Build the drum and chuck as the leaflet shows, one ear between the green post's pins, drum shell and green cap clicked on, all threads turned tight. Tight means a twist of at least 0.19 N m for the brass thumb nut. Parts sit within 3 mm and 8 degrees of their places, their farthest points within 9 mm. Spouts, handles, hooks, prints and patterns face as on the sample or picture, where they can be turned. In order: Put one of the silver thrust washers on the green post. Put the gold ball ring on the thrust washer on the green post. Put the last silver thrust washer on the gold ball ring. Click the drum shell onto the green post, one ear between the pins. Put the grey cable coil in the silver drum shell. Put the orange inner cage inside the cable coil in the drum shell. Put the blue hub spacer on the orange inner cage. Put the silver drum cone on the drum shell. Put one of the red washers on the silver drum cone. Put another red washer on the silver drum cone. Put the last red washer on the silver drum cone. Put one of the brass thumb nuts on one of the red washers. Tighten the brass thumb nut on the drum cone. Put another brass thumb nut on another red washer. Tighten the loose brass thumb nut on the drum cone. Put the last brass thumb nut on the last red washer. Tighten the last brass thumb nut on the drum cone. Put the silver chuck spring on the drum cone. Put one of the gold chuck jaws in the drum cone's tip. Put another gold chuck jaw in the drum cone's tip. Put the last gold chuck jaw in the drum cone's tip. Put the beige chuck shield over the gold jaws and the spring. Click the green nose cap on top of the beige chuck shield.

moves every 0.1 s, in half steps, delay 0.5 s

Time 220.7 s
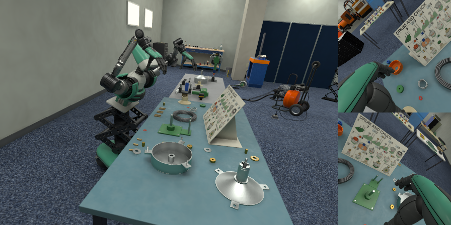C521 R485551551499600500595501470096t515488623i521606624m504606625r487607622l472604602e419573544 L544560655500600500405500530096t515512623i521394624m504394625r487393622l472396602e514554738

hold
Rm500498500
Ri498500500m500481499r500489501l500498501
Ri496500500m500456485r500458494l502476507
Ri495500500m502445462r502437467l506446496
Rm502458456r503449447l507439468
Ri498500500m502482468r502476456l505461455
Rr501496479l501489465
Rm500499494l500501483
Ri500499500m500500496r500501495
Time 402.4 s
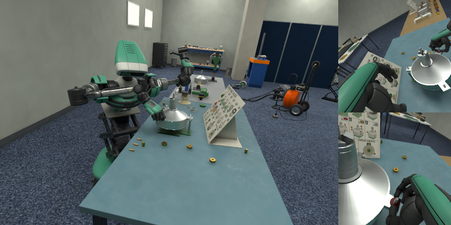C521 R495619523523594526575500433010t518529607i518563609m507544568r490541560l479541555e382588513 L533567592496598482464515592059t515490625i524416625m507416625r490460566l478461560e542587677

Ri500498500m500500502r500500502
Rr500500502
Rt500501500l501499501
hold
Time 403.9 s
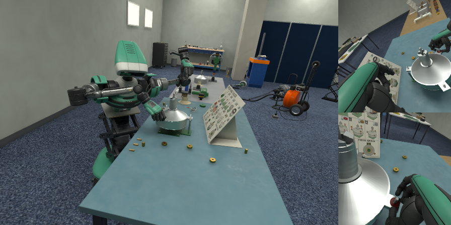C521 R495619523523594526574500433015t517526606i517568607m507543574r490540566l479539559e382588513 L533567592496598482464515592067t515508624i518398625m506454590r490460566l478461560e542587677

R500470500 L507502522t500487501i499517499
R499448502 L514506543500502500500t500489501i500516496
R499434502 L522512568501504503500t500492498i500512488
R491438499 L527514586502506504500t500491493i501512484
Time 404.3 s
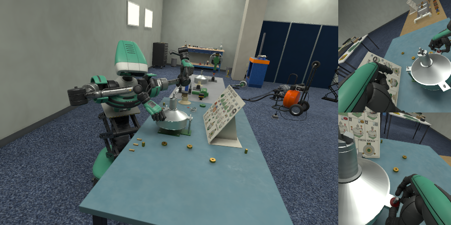C521 R495619523523594526574500433015t517526606i517568607m507543574r490540566l479539559e382588513 L533567592496598482464515592072t515512623i515394623m506456575r490460566l478461560e542587677

R478462497 L533516594504508505500t500488485i501511488
R454472493497500501500e462488503 L534516597506508506500t500489484i501510494e469536542
R430470489494502501500e440484508 L534516597504508508500t501491488i501508499e465528541
R411460489492502502500 L534514597504510508500t502489495i501505500e464522539
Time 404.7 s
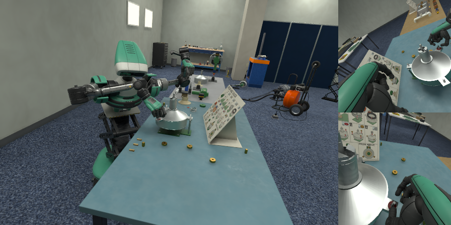C521 R495611522523594526574500433015t517526606i517568607m507543574r490540566l479539559e383586514 L535568598496598482465515593050t515499625i515413622m506457574r490460566l478461560e541590680

R401456489491502503500 L532516599506510506500t500497500i500502499e465516534
R400454488489504505500e452494514 L534518597506510506500t500491498i501510497m500500498r500499498l501500498e462508539
R398456487489504505500e425504522 L534522597506508506500t500499499i500501500m501500500r500499500l501500500e451500544
R396460486491502503500e419504530 L532532592504508508500t501498499m500500501r500500501e449496543
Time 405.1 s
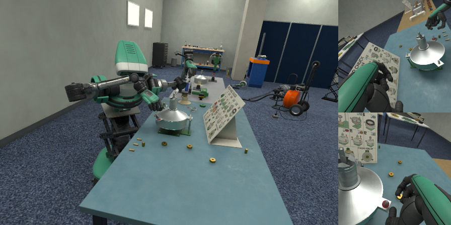C521 R488603522523594524574499433015t517526606i517568607m507543574r490540566l479539559e379583514 L543572618491598485470512595028t516485609i516427608m506457574r490460566l478461560e535599689

R396452486489504502500 L529540587503510507500t500500501m500500501e441490545
R397454489488504504500 L525560574504510505500e430486547
R398456487489504505500 L520578559504510505500t500499500e425484544
R399454485489502505500 L514590541503510507500e437492533
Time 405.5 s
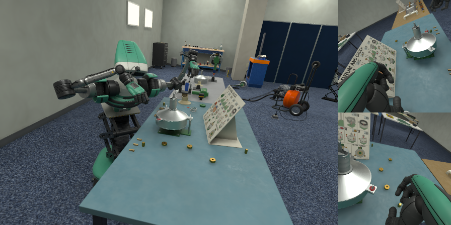C521 R467594519521596517572496431015t517526606i517568607m507543574r490540566l479539559e363581518 L550576640485598488476508597015t516476606i518435606m506457573r490460565l479461559e527603698

R396454486489502505500 L509598523503508507500e452510521
R398454487491504503500 L505604511503508507500
R401456486491504503500 L502604504503508507500
R408460486491502503500 L501602498501508506500
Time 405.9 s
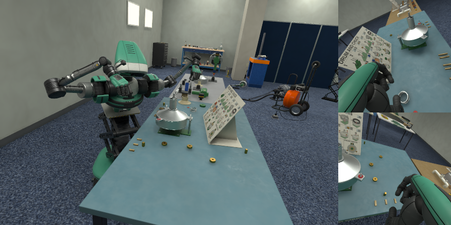C521 R445584516521598508571491430015t517526606i517568607m507543574r490540566l479539559e346583524 L556587657479597492483505598016t517475607i517431607m506457574r490460566l479461560e514601708

R420466490493502503500 L499602497501508506500
R438472492 L501594498502506504500
R458482494 L501580498501504503500
R478490497 L498560499
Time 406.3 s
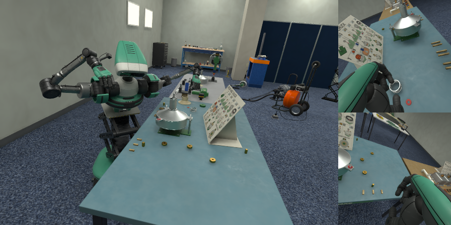C521 R423575513519598500569487429015t517526606i517568607m507543574r490540566l479539559e334586533 L558609662473596495489502599016t517475606i517431607m506457574r490460566l479461560e503602714

R491496499 L498540499
L500522500e498512499
hold
hold
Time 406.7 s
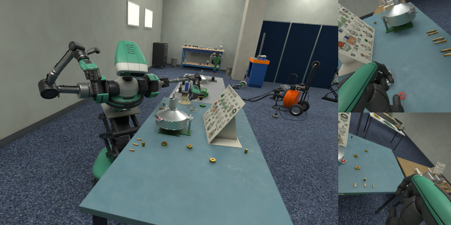C521 R408568511518598496568484429015t517526606i517568607m507543574r490540566l479539559e328588538 L558630662469595498494500600016t517475606i517431607m506457574r490460566l479461560e499606715

hold
L498508496
L496518492
L497528491
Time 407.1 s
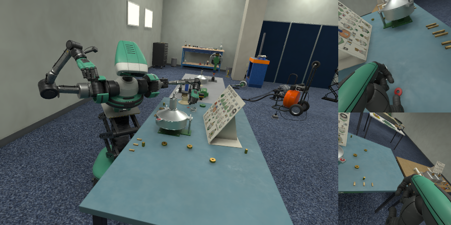C521 R406567510518598496569485429015t517526606i517568607m507543574r490540566l479539559e328589539 L557638662469595498494500600016t517475606i517431607m506457574r490460566l479461560e497609715

L497534493
L497530498
L498520499
L500510500
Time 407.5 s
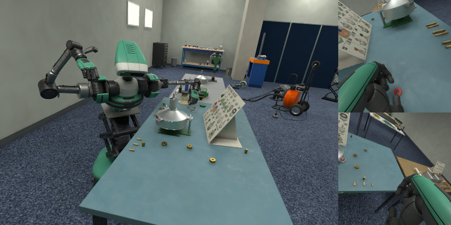C521 R406567510518598496569485429015t517526606i517568607m507543574r490540566l479539559e328589539 L557639661469595498494500600016t517475606i517431607m506457574r490460566l479461560e497609715

hold
hold
hold
hold
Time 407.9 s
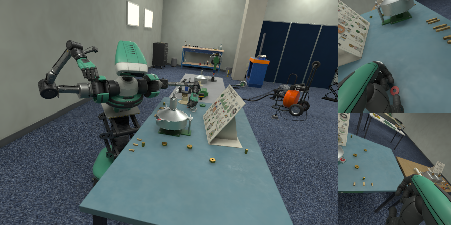C521 R406567510518598496569485429015t517526606i517568607m507543574r490540566l479539559e328589539 L557645660469595498494500600016t517475606i517431607m506457574r490460566l479461560e496610715

hold
L502502501
hold
Lt500500501
hold
hold
Lt500495500i501505500
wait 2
Li500505500
hold
Lt499498500i500505500
